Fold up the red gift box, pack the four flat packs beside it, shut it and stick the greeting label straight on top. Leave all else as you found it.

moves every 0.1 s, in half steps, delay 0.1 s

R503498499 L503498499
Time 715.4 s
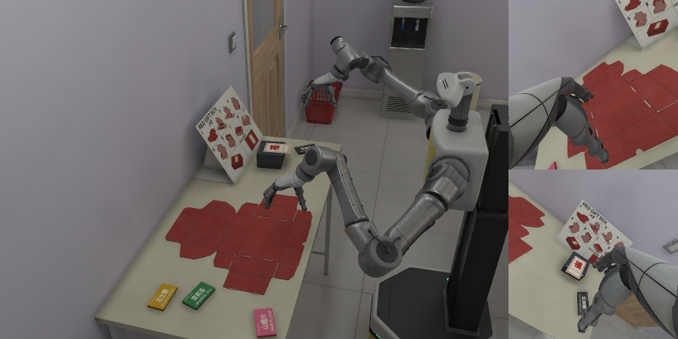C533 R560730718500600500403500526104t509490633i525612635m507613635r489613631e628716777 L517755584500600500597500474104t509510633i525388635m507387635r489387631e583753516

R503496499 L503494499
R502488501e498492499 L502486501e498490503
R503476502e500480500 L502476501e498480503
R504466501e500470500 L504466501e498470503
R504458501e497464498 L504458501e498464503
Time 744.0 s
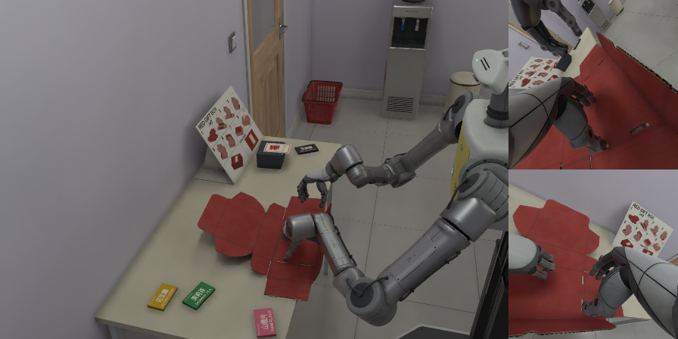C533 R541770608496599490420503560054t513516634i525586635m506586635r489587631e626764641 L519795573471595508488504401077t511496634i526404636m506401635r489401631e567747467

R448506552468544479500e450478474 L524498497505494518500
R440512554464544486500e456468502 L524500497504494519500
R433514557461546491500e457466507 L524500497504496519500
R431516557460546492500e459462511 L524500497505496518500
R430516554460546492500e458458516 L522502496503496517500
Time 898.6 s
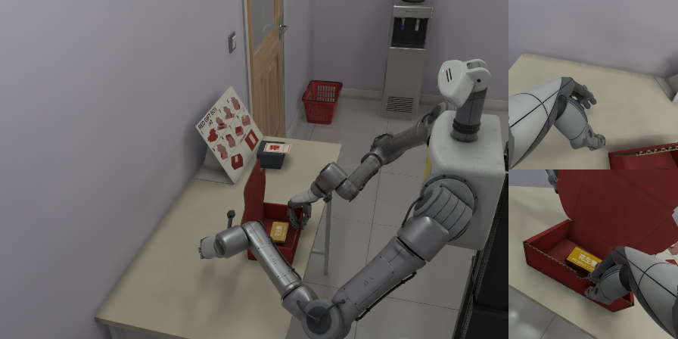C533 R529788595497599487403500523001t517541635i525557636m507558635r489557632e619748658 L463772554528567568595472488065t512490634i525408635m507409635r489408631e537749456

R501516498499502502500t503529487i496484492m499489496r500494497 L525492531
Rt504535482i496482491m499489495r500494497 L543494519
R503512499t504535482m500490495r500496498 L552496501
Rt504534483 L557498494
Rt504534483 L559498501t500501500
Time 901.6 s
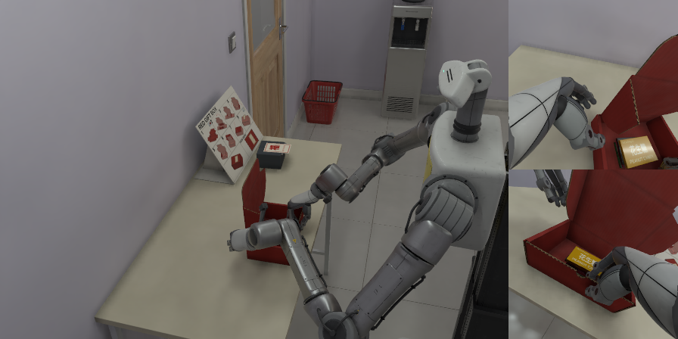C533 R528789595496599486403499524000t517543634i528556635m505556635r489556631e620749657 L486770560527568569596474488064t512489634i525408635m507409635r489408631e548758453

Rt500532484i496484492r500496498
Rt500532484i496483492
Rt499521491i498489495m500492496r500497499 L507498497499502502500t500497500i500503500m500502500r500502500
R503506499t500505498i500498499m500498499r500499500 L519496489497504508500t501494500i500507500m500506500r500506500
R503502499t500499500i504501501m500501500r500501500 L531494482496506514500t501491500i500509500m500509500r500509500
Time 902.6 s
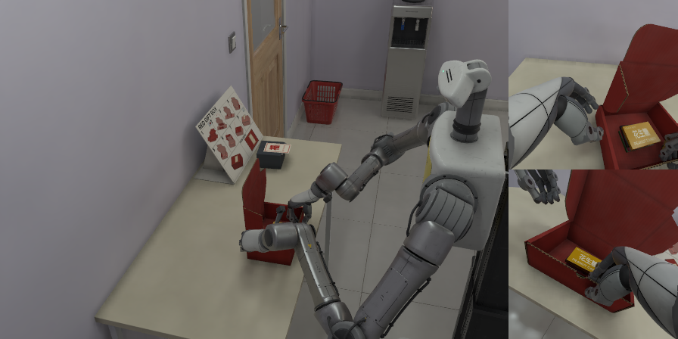C533 R529787595496599486403500524002t517541634i525559636m506559636r488558631e619748658 L495769554521575563598487483038t514476634i525423635m507422635r489423631e553760446

R505436511t498490501i500512500m500511500r500510500 L537494481493508514500t500498501i500504501m500505500r500503500
R517448543497500501500t498489501i500511501m501512501r500510500 L537494484493506514500t500499501m500504500
R527460575494500501500t498489500i500510500m501510500r500511500 L542496492488506514500i500502500m500501500
R534468597492500502500t498489500i500510500m501510500r500512500e577436565 L549502516478504512500t501484496i499510497m500505498
R526472602490500501500t498489500i500510500m500511500r500512500 L554506534470502509500t500499500i500500499m500501500
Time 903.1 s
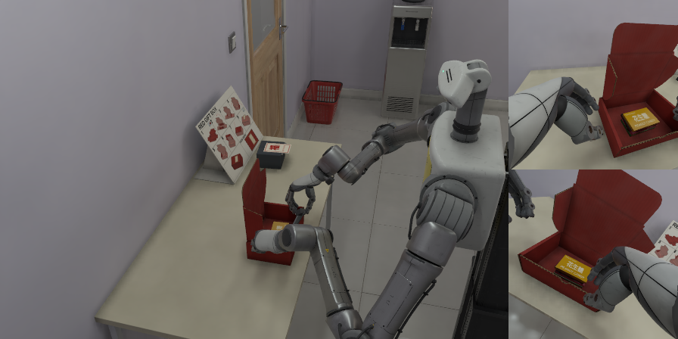C533 R531774603496599484403499524030t515527634i525574636m506573635r488572631e623740666 L504768550514582556597499477032t515474634i525426636m507426635r489426631e558761441

R493480597484502499500t498489500i500511500m500511500r500512500 L556508542466500508500
R460486589477504499500t498490500i500510500m500511500r500511500 L555508544466500508500m500498501e461500580
R436490585475506498500t499494500i500507500m500507500 L549508545467500507500i500499501
R425490580474508499500 L543510550471502504500
R421492579472508498500 L533514565478502504500
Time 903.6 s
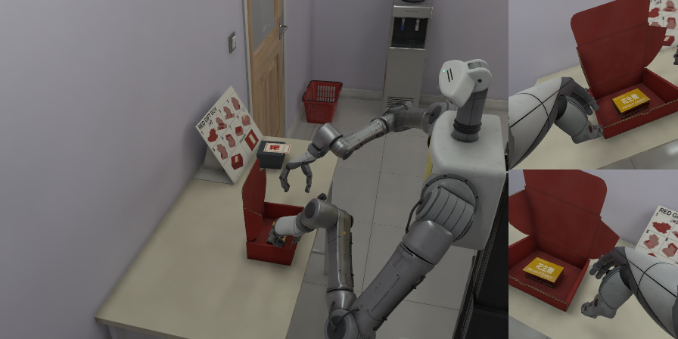C533 R527769628496595468403505525062t512512634i525590635m507590635r488590631e634724677 L518771559506595530597501477030t515472634i525426635m507427635r489426631e551762459

R422494578472508498500 L524518576483500503500
R418494575471510497500 L521520581486500503500e486492594
R415502563468510498500 L516524570489500502500
R403514537460514495500 L509538537
R401520508460514492500 L504550508
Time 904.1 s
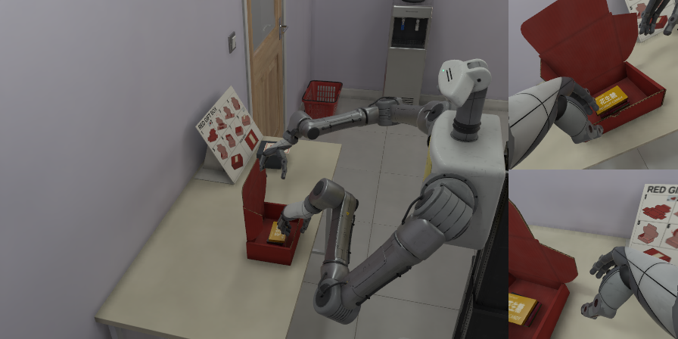C533 R505768648496582443406516529063t512511634i525590635m506591635r488591631e620719676 L524777578503599514597500477030t515472634i525427636m507426635r489426631e547762483

R412514477473510494500 L500550493
R435508464489506498500 L500542493
R467504473497504501500 L502522497
hold
hold
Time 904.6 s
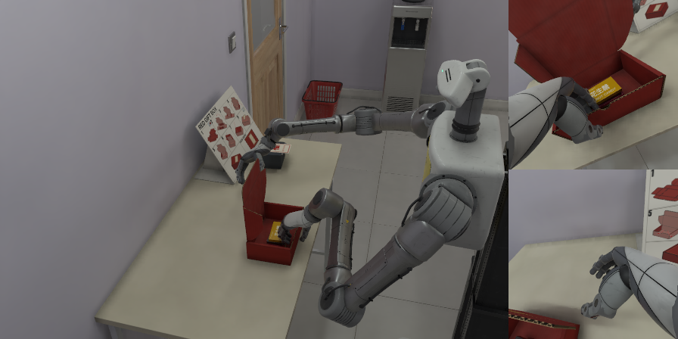C533 R485770645494567426409526532063t512511634i525590635m506591635r488591631e600723666 L524788579503599513597500477030t515472634i525427636m507426635r489426631e551764482

hold
hold
hold
R500498493 L501498496
R501498491 L500498493
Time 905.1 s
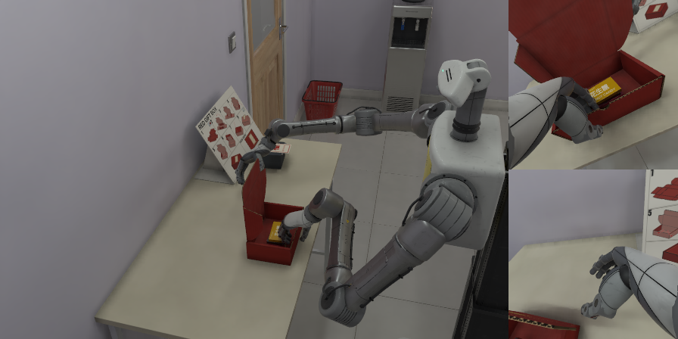C533 R485771645493567426409526532063t512511634i525590635m506591635r488591631e601723666 L525788579503599514597500477030t515472634i525427636m507426635r489426631e551764482

hold
hold
Li500501500
Lt501496500i500504500m500503500r500504500
Lt501495500i500506500m500505500r500505500
Li500506500r500505500
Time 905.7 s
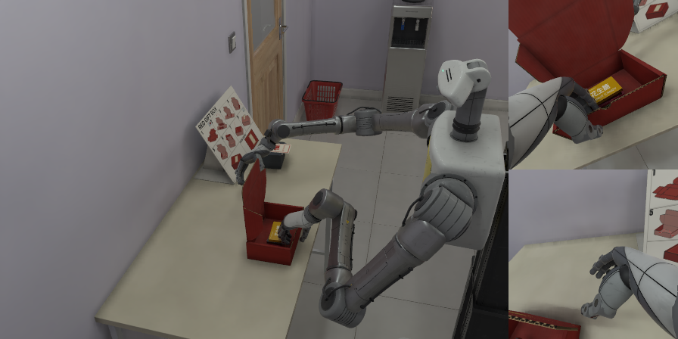C533 R484771644493567426409526532063t512511634i525590635m506591635r488591631e600724666 L524788579503599514597500477028t515472634i525428636m507427635r489427631e551764481

Lt501497500i500506500m500505500r500505500
Lt500497500i500506500m500505500r500505500
Lt500497500i500506500m500505500r500505500
Lt501496500i500506499m500505500r500505500
Lt501496500i500506499m500505500r500505500
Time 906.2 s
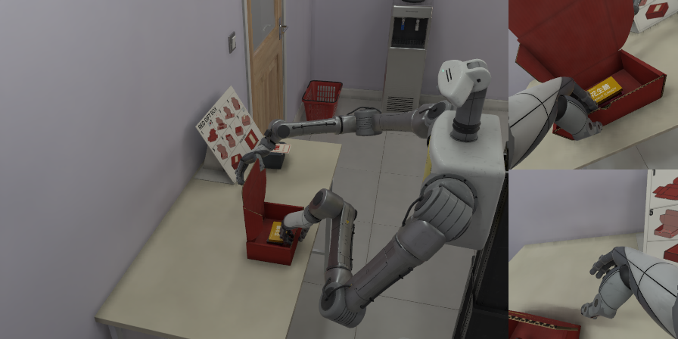C533 R484771644493567426409526532063t512511634i525590635m506591635r488591631e600724666 L524788579503599514597500477013t516466634i525438636m507435635r489435631e551764481

Lt501496500i500505500m500505500r500505500
Lt501496500i500499500m500505500r500506500
Li500499500m500505500
Lt501496501r500501499
R503498485501502498500 L502504497500502500500t500494498i499505499m500502499r500503499
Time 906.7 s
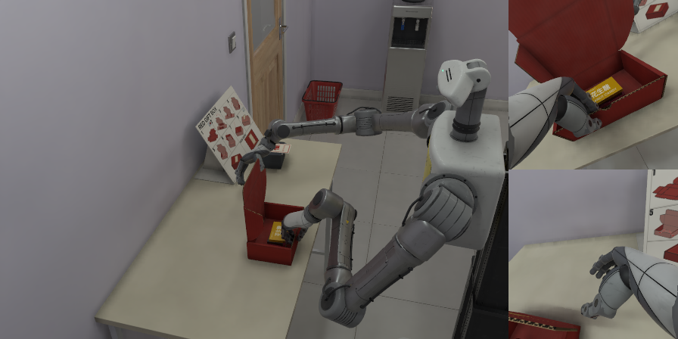C533 R484771644493567426409526532063t512511634i525590635m506591635r488591631e600724666 L524788579503599514597500477002t517460634i525441635m507442636r489442632e551764481

R508498467499504497500 L501514496500504500500t502481492i498512495m499505496r500504498e492496490
R523498462499504497500 L502516494500504500500t504470485i496518492m499509495r500505498
R542496470 Lt504468484i496517492m499509495r500505498
R552496477 Lt503469485
R554496473e544500520 Lt503470485
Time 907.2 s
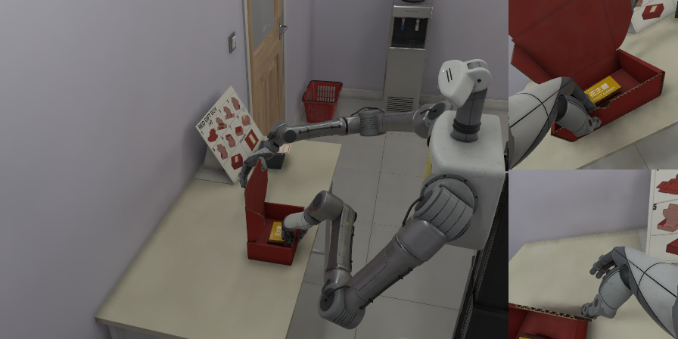C533 R489771638492567427410527535063t512511634i525590635m506591635r488591631e606725668 L525789579503599514597500474000t517457633i523444635m506444635r489444631e550764480

R548498465 Lt503469485
R542498456 Lt503468484i492515492m500508496
R528498447t499495500 Lt503468484
R514498440500502500500t499492500 Lt503468484
R495498439502510501500t499491500 Lt503468484
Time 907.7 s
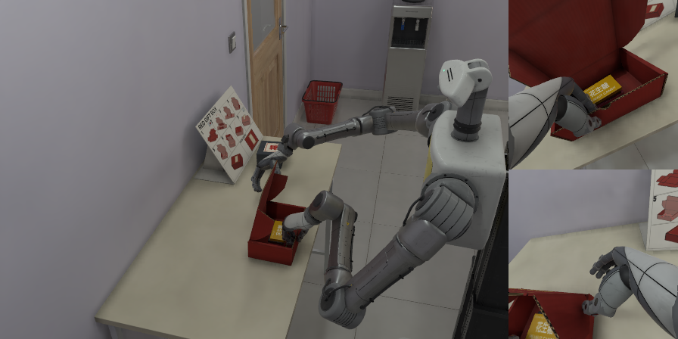C533 R501770630492567427410527535058t513517634i525590635m506591635r488591631e616726672 L525789579503599514597500474000t517458633i520445634m506444634r489444631e550764479

R480498443505524503500t499492500 Lt503469484
R466496453506532506500 Lt503469485i502517492
R456496466506534509500 Lt502470485
R448496480506530509500 Lt502470486
R447498493506528506500t500502500 L501508498t502470485i495516492
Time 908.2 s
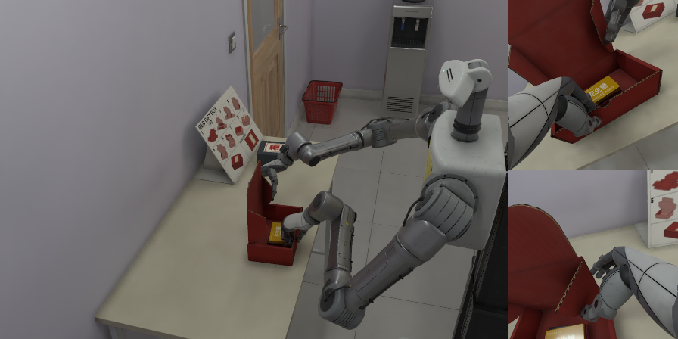C533 R494770618475570433418522553068t511507634i525590635m506591635r488591631e613737664 L524789578503599514597500474000t517457633i526444635m506444634r489444631e550764479

R450498503505520503500t501503500 Lt502470485
R457500507503510502500t501505500 Lt502469485
R469500506t501506500 Lt502469485
R486500503t501508500 Lt502469485
R514500497500498500500t501509500e506494509 Lt502469485i491516492
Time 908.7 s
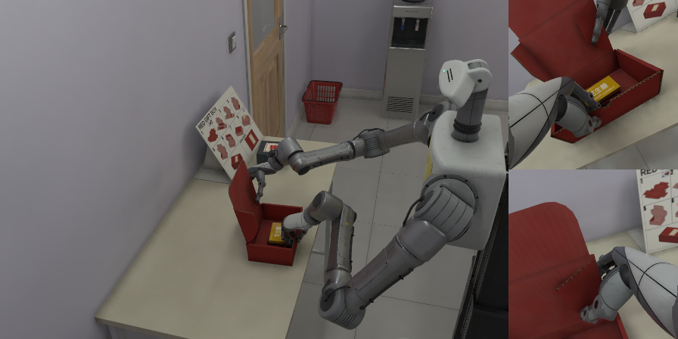C533 R482770618465571439426518565070t511505634i525590635m506591635r488591631e605742656 L524789578503599514597500475000t517458633i530445635m506445634r489445631e550764480

R544498488498490499500t502510500 Lt502469485i491517492m500507497
R562498491495482497500t502509500 Lt502469485
R565500500493474496500t501506500 Lt503469485i491517491
R557502516493470493500 Lt503469485i492518491
R545500533493468493500 Lt503469485
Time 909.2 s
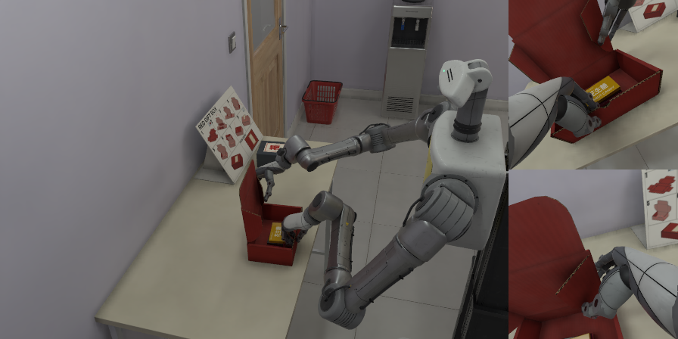C533 R493770617473570433419521555060t513514634i525590635m506591635r488591631e613738663 L524789578503599514597500475000t517457633i526444635m506444635r489445631e550764480

R538500547494472494500t500499500 Lt502470485
R534498561496478495500t499496500 Lt502469485
R523498549498486496500 Lt502469485
R511496524498492499500 Lt502469485
Rt500498500 Lt502469485
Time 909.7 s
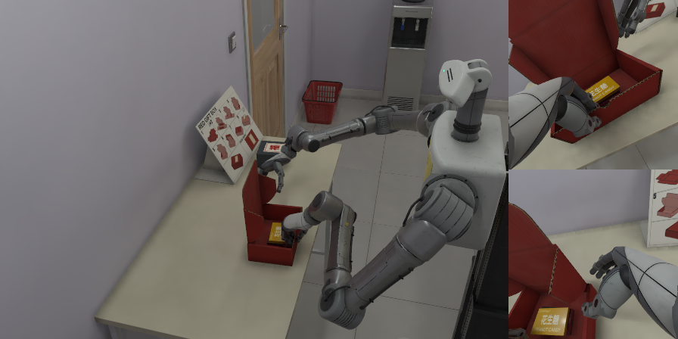C533 R504770629492567426410528535062t512513634i525590635m506591635r488591631e619725673 L524789578503599514597500475000t517457633i527444635m507444634r489445631e550764479

Lt502469485i494519490
Lt502469485
Lt502469485
R501498498 Lt502470485
R502498501 Lt502470485
Lt502470485
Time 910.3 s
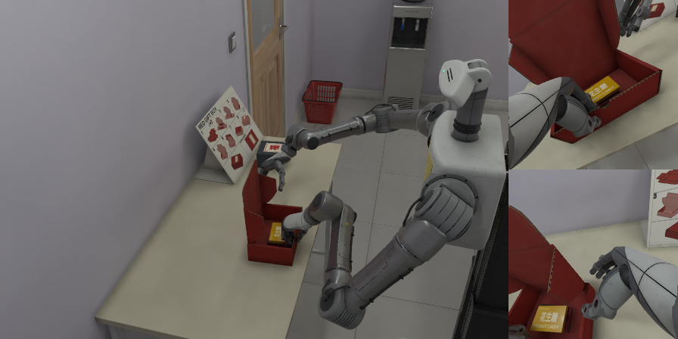C533 R504770629493567426410528534063t512511634i525590635m506591635r488591631e619724673 L524789578503599514597500474000t517457633i524444635m507444634r489445631e550764479

Lt502470485
Lt502470485
Lt502470485
R507490500502500501500t500503500i500498500m500498500r500498500 Lt502470485
R530458506505496511500t501506500i500494500m500495500r500494500 Lt502470485
R553426514507490522500t501509500i500491500m500491500r500491500 Lt502470485
